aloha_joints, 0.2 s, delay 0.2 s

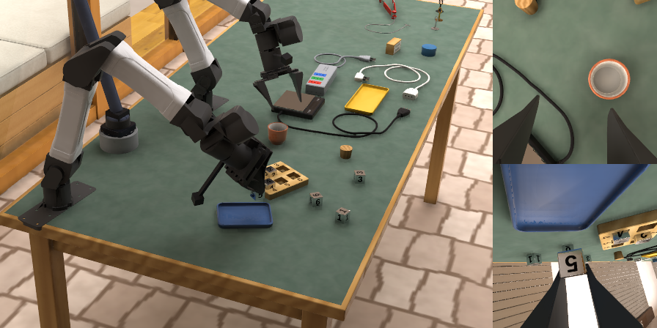R joints 18 16 108 14 57 -31, 470 -91 75, 36 69 -62, -88 47 1, 24. L joints -18 -26 139 45 75 116, 330 300 98, 42 -13 -90, -71 -67 -23, 75. Camera 1234 -1470 1047, -43 75 -50, 86 51 3
[-0.306, -0.450, 2.422, 0.785, 1.312, 2.022, 1.00, 0.311, 0.281, 1.885, 0.248, 0.992, -0.543, 0.32]

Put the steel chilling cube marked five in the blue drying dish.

[-0.306, -0.450, 2.422, 0.785, 1.312, 2.022, 1.00, 0.295, 0.293, 1.913, 0.216, 0.987, -0.560, 0.19]
